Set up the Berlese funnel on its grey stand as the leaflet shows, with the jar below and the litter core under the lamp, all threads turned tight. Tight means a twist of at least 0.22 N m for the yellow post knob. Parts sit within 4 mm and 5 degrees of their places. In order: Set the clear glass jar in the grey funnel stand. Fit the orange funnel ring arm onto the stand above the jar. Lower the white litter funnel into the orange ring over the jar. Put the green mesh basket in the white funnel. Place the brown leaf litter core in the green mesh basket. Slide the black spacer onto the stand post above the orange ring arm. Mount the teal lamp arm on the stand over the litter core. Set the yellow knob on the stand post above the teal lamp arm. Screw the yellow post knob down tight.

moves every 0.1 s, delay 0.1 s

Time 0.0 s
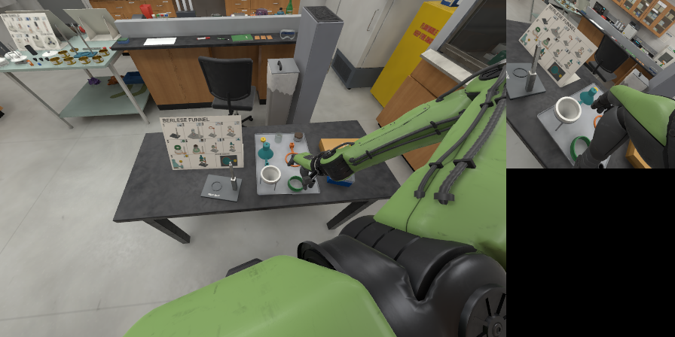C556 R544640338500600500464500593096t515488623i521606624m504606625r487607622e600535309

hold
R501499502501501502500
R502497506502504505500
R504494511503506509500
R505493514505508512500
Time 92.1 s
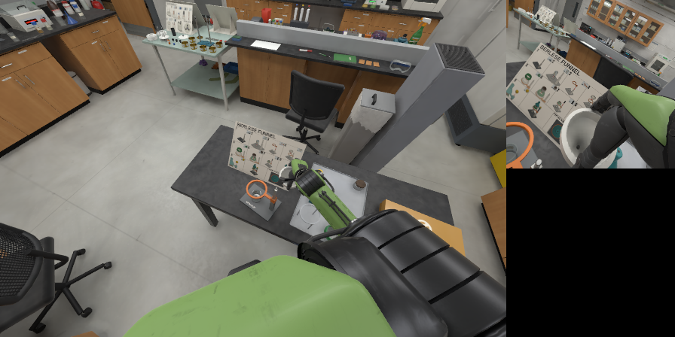C556 R534653352488598517520486597096t514490624i521601626m504601625r487597621e578625258

R454500519496495503500
R453514509494491502500
R455524500494489501500
R460528495494489501500
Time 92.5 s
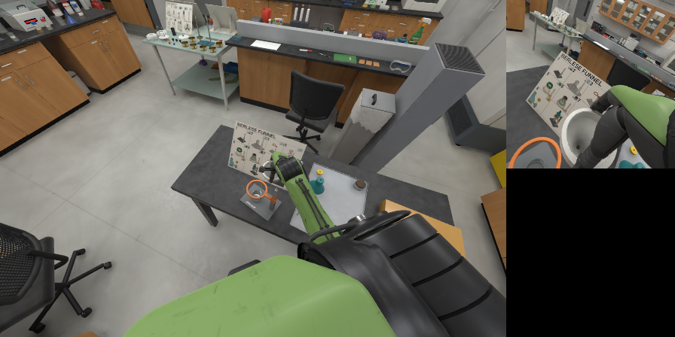C556 R515660354484599506507495600096t514490624i521601626m504601626r488597621e555633263

R465527493495490501500
R473522494496493501500
R482516495497495501500
R490508497
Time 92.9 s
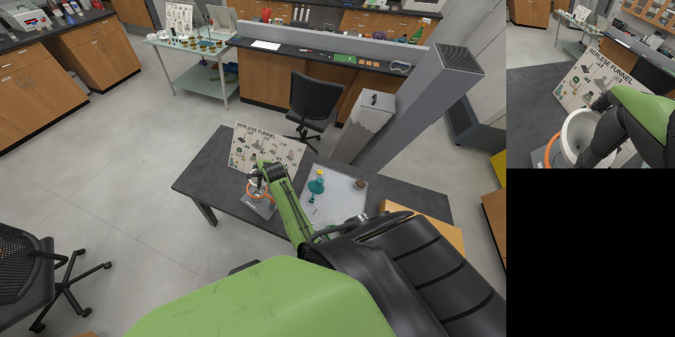C556 R504669352484599498497501600096t514490624i521601626m504601626r488597621e544634262

R497502499500499500500t501523504r500498501
hold
hold
R500511499500499500500
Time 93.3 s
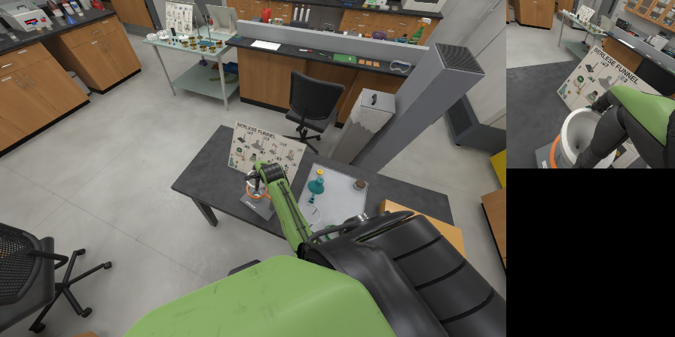C556 R504669352484599499496501600096t514491624i521601626m504601626r488597622e543634262

R500523499500498499500
R500530499
R500530499500499500500
R500526499
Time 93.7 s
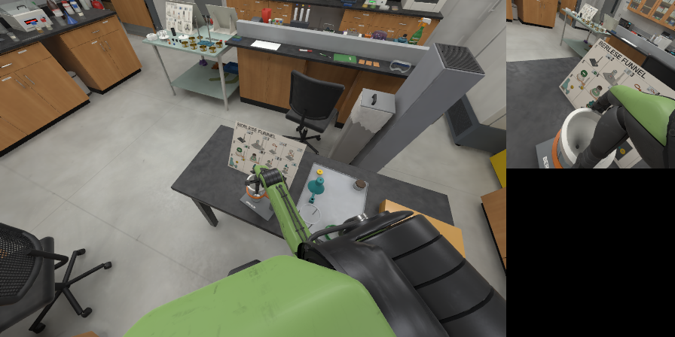C556 R504682351484599498494501600096t514491624i521601626m504601626r488597622e542635260

R500521500
R500515500
R500510500
R500509500
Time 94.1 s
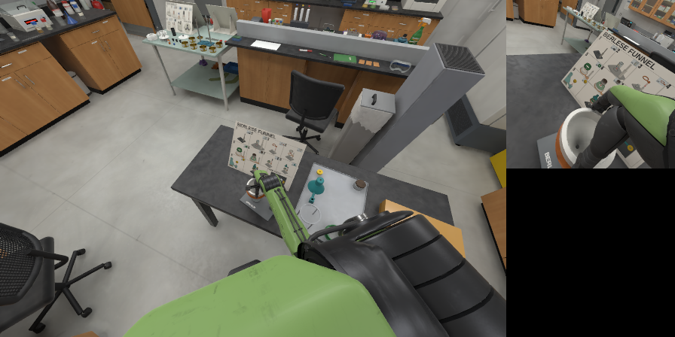C556 R504689351484599498494501600096t514491624i521601626m504601626r488597622e542635260

R500508500
R500505500
hold
R500500500
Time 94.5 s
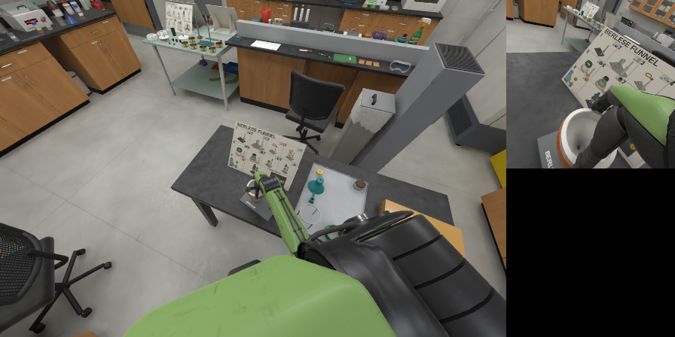C556 R504690352484599498494501600096t515491624i521601626m504601626r488597622e542635260

hold
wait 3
R500501500
hold
hold
